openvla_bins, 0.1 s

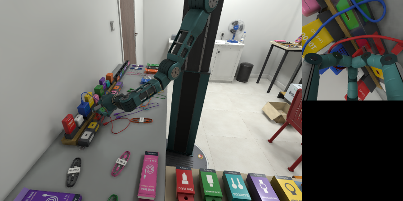R -298 59 862, -78 45 44, 18 83 -53, 0, tips 0 -9 137, 5 3 135, -8 5 137. Base. Camera 580, 1 -85 -53

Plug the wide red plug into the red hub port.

128 129 128 128 128 128 0 128 129 127 126 127 126 130 127 126 128 128 128
